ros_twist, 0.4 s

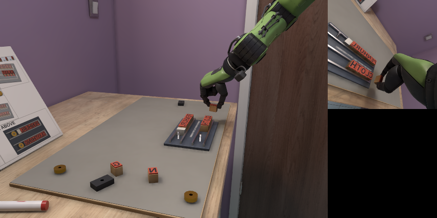R 220 -472 81, -32 -20 -93, 43 -90 4, 9, tips 15 29 124, 15 62 125, 7 45 63, -10 44 56. Base. Camera 838 127 320, -55 -78 -29, -82 57 0

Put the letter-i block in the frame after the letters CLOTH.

twist: {linear: {x: 0.000, y: 0.000, z: 0.000}, angular: {x: 0.00, y: 0.00, z: 0.00}}
gripper: {position: 0.000}
thumb: {thumb_x: 0.000, thumb_y: 0.000, thumb_z: 0.000}
index: {index_x: 0.000, index_y: 0.000, index_z: 0.000}
middle: {middle_x: 0.000, middle_y: 0.000, middle_z: 0.000}
ring: {ring_x: 0.000, ring_y: 0.000, ring_z: 0.000}
cmd_vel: {linear: {x: 0.000, y: 0.000}, angular: {z: 0.081}}
